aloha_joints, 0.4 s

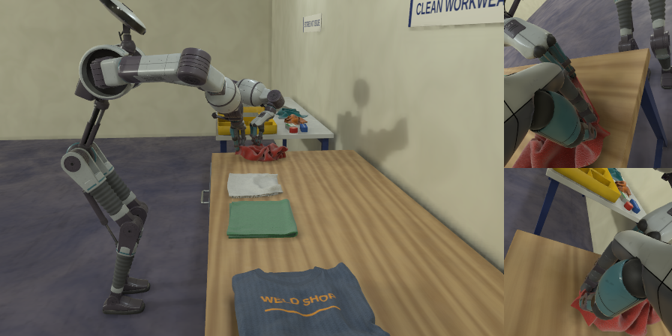R joints 123 38 -124 110 81 -21 7, 640 -10 872, 1 4 -100, 37 93 4, 1, tips 20 46 153, 27 69 155, 6 68 154. L joints 101 29 -88 65 119 -90 -105, 753 111 871, -3 -2 -100, 74 67 -3, 0, tips 20 -49 154, 29 -70 155, 6 -66 155. Torso joints 466. Base. Camera 545 -2194 1417, 7 95 -29, 100 -8 0
[1.759, 0.498, -1.538, 1.130, 2.077, -1.566, -1.824, 0.00, 0.020, -0.049, 0.154, 0.029, -0.070, 0.155, 0.006, -0.066, 0.155, 2.148, 0.668, -2.169, 1.928, 1.421, -0.374, 0.120, 0.01, 0.020, 0.046, 0.153, 0.027, 0.069, 0.155, 0.006, 0.068, 0.154, 0.466, 0.000, 0.000, 0.000]

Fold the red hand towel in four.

[1.797, 0.548, -1.534, 1.213, 2.115, -1.513, -1.702, 0.00, 0.025, -0.078, 0.142, 0.029, -0.052, 0.147, 0.007, -0.055, 0.150, 2.204, 0.694, -2.155, 1.959, 1.420, -0.421, 0.193, 0.00, 0.025, 0.073, 0.142, 0.029, 0.047, 0.147, 0.007, 0.059, 0.150, 0.466, 0.000, 0.000, 0.000]
